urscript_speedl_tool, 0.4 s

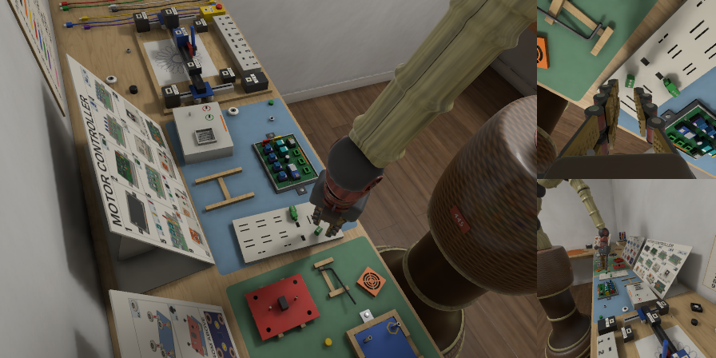R 192 683 386, 8 98 19, -90 -1 43, 20. Base. Camera 755, 8 81 58, 99 -10 0

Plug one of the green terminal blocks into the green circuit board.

speedl(in_tool([0.004, 0.011, 0.021, 0.06, 0.44, 0.53]), a=5)
rq_move(216)
set_base([0.000, 0.000, 0.000])
